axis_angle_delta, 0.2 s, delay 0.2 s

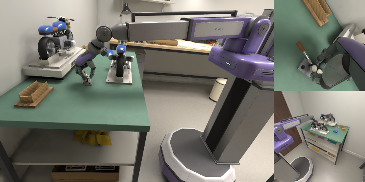R 858 113 898, -10 -18 -98, 97 22 -14, 17, tips 15 30 122, 23 62 123, 6 62 123, -8 29 65, -17 31 57. Base. Camera 681 779 1201, -11 -87 -48, -99 6 11

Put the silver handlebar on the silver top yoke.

position: 0.0 0.0 -0.8; gripper: 0.1; thumb: 0.0 1.0 -0.2; index: -0.1 -0.5 -0.1; middle: 0.0 -0.6 -0.2; ring: -0.1 0.0 -0.1; little: 0.1 0.0 0.1
base: 0.0 0.0 0.0
